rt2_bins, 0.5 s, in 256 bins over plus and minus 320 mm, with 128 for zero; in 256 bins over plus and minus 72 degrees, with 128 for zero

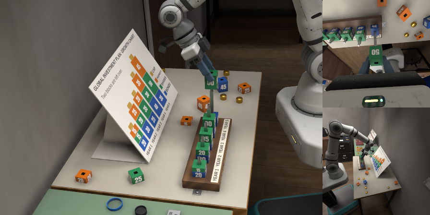R 407 -2 215, -47 16 -87, -31 -95 0, 35. Base. Camera 594 1162 861, -2 -84 -54, -99 8 -8

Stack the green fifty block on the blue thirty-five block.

0 128 128 113 128 128 128 254 128 128 128
